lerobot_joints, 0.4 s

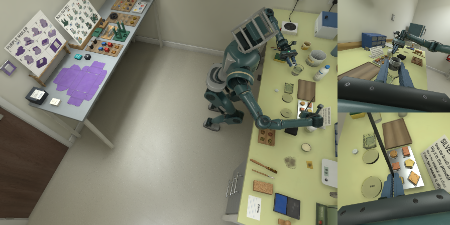R joints 72 51 -63 74 -62 84 109, 539 -238 879, 1 70 -71, 100 0 1, 4. L joints 88 75 -100 135 -137 -6 -142, 401 85 975, 43 -90 -6, -90 -43 0, 24. Torso joints 264. Base. Camera -57 -1132 2184, -22 42 -88, 94 32 -8
{"right_j1.pos": 72.3, "right_j2.pos": 51.4, "right_j3.pos": -63.1, "right_j4.pos": 73.6, "right_j5.pos": -62.3, "right_j6.pos": 83.6, "right_j7.pos": 109.4, "right_grip.pos": 4, "left_j1.pos": 87.7, "left_j2.pos": 74.7, "left_j3.pos": -99.6, "left_j4.pos": 135.0, "left_j5.pos": -137.3, "left_j6.pos": -5.8, "left_j7.pos": -141.9, "left_grip.pos": 22, "t1.pos": 263.6, "forward.pos": 0.0, "left.pos": 0.0, "turn_left.pos": 0.0}

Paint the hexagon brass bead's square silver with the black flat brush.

{"right_j1.pos": 73.5, "right_j2.pos": 48.2, "right_j3.pos": -63.4, "right_j4.pos": 68.0, "right_j5.pos": -62.9, "right_j6.pos": 85.1, "right_j7.pos": 107.6, "right_grip.pos": 0, "left_j1.pos": 87.7, "left_j2.pos": 74.7, "left_j3.pos": -99.5, "left_j4.pos": 135.0, "left_j5.pos": -137.3, "left_j6.pos": -5.7, "left_j7.pos": -141.9, "left_grip.pos": 0, "t1.pos": 263.5, "forward.pos": 0.1, "left.pos": 0.2, "turn_left.pos": 0.0}
